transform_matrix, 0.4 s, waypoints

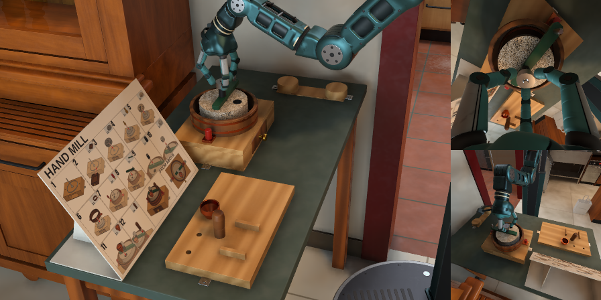R 558 -241 991, 0 0 -100, -96 29 0, 35, tips 0 -27 151, 22 13 151, -22 13 152. Base. Camera 504 1232 1785, 3 -82 -57, -100 0 -6
matrix: -0.287 -0.958 0.001 0.558 -0.958 0.287 -0.003 -0.241 0.003 -0.002 -1.000 0.991; gripper: 0.035; thumb: 0.000 -0.027 0.151; index: 0.022 0.013 0.151; middle: -0.022 0.013 0.152
base: 0.000 0.000 0.000

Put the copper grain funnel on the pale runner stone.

matrix: -0.248 -0.965 0.084 0.558 -0.969 0.247 -0.024 -0.220 0.002 -0.087 -0.996 1.019; gripper: 0.061; thumb: 0.000 -0.039 0.152; index: 0.033 0.020 0.152; middle: -0.034 0.019 0.153
